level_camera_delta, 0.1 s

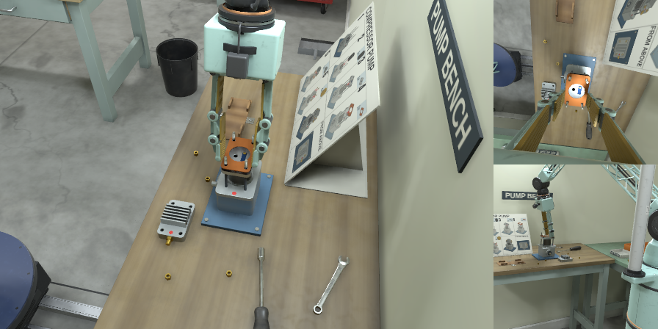R -4 550 544, -4 97 -22, 98 -1 -21, 57. Base. Camera 725, 2 74 68, 100 -2 0

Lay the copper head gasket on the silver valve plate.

R500505500500500500491
